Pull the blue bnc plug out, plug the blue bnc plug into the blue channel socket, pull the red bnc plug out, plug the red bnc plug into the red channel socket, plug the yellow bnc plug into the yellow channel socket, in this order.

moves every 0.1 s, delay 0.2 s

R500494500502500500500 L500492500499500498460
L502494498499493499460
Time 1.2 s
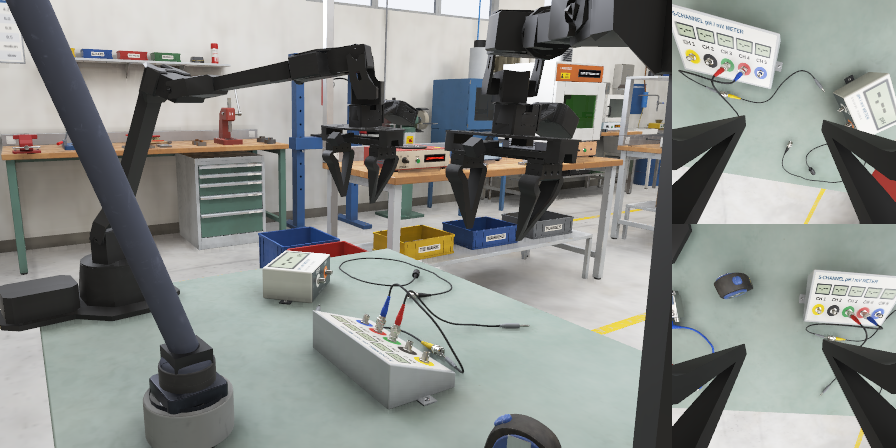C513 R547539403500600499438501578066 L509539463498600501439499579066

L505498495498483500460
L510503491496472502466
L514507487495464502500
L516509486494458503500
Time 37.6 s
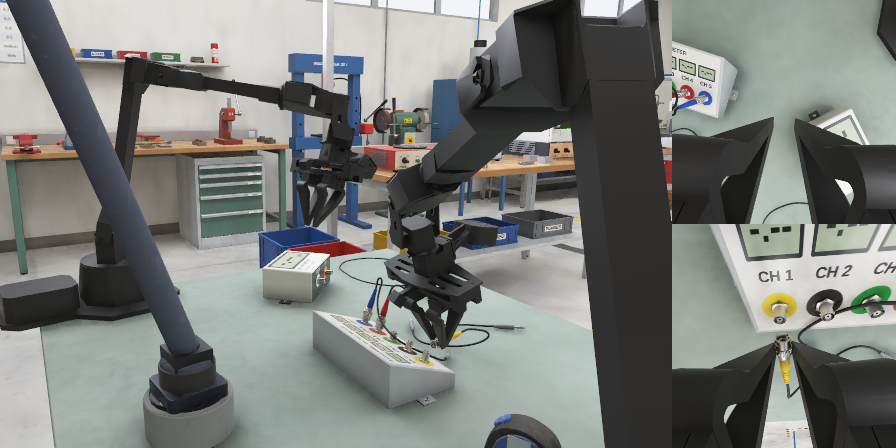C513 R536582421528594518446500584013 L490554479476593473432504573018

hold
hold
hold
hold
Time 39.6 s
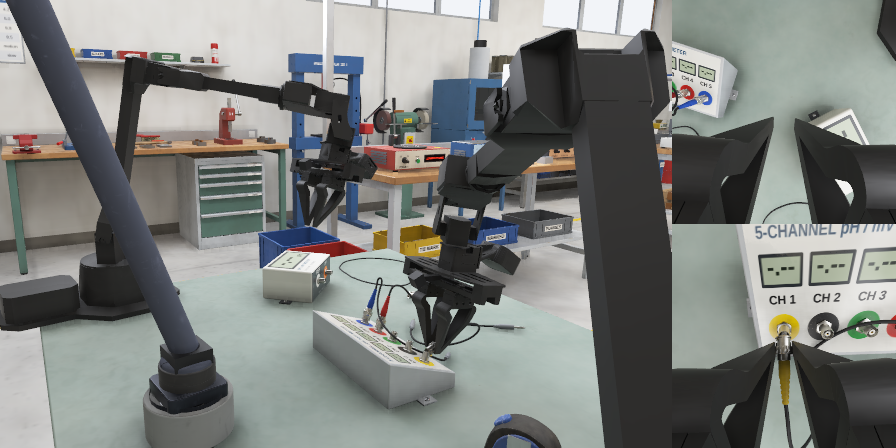C513 R534584418482597485446502584014 L490554479476593473432504573018

hold
hold
hold
hold
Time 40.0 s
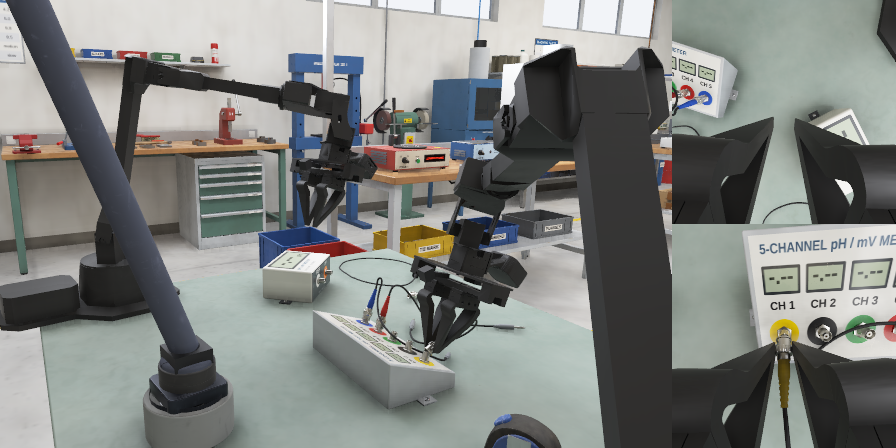C513 R534584418477596482447503585014 L490554479476593473432504573018

hold
hold
hold
hold
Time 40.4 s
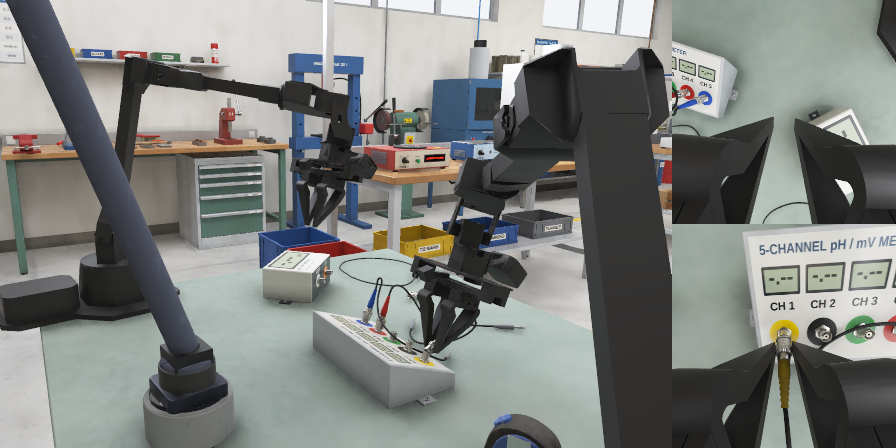C513 R534584418477596482447503585014 L490554479476593473432504573018

hold
R491488501502499501500
R489483500503499501500
R488482500504500501500
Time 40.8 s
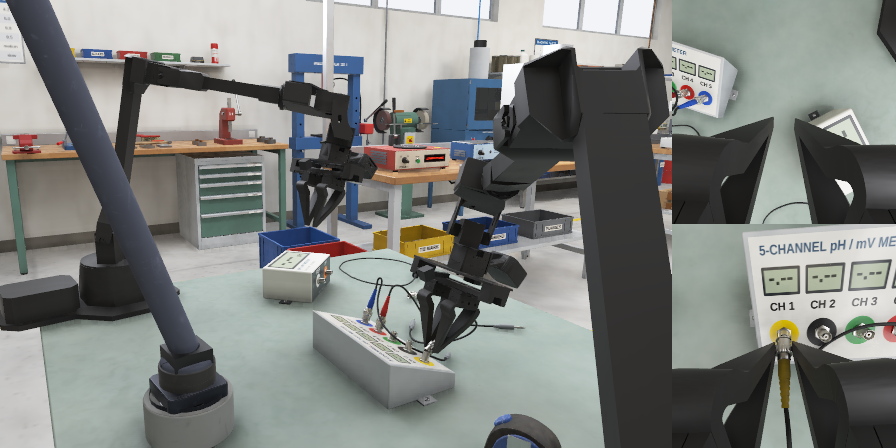C513 R534584418476596482447503585014 L490554479476593473432504573018

R487481499
hold
hold
hold
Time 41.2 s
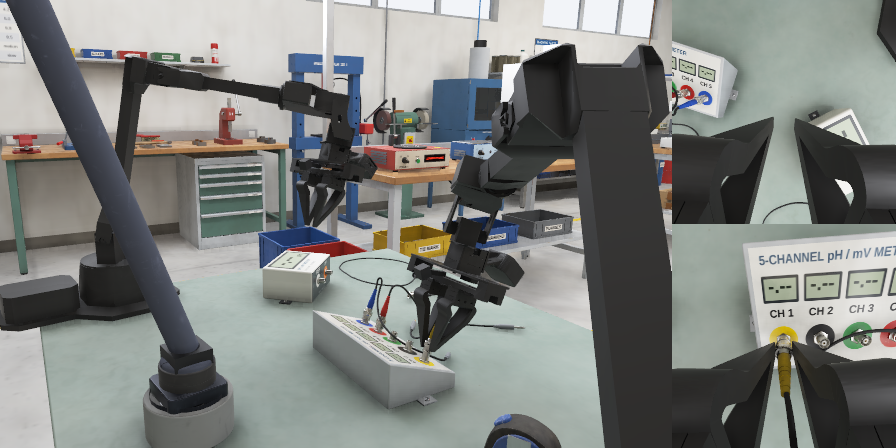C513 R532583417476596482447503585014 L490554479476593473432504573018

hold
hold
hold
hold
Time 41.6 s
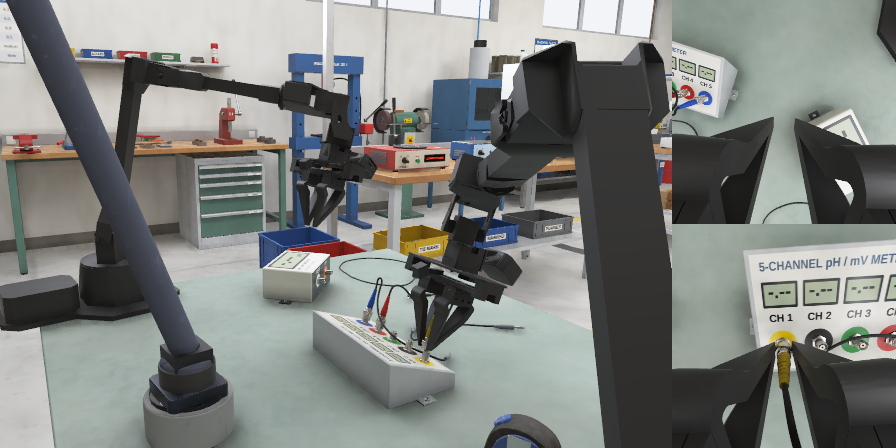C513 R531583417476596483447502585014 L490554479476593473432504573018

hold
hold
R498488503503500500490
R499491503502499502500
